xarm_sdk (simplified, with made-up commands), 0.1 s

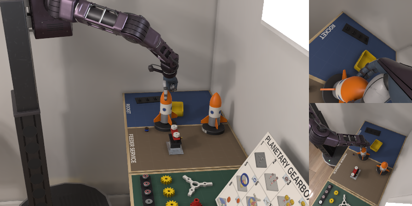R 483 -228 149, -14 -26 -96, 46 84 -29, 46, tips 13 9 105, 20 68 105, 5 68 106, -8 34 50, -17 33 45. Base. Camera -129 -1662 873, 33 84 -44, 93 -36 1
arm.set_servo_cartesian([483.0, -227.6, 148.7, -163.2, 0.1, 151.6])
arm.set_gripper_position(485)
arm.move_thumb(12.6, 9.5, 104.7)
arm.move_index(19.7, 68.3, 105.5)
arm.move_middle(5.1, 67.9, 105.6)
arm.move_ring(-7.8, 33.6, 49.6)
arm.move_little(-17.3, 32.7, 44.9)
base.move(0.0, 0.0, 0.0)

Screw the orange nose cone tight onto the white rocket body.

arm.set_servo_cartesian([482.9, -228.5, 148.0, -163.1, 0.1, 125.4])
arm.set_gripper_position(327)
arm.move_thumb(12.6, 13.2, 104.6)
arm.move_index(19.9, 65.9, 105.4)
arm.move_middle(5.1, 63.8, 105.2)
arm.move_ring(-8.9, 34.7, 49.5)
arm.move_little(-17.3, 33.6, 44.9)
base.move(0.1, -0.1, 0.0)
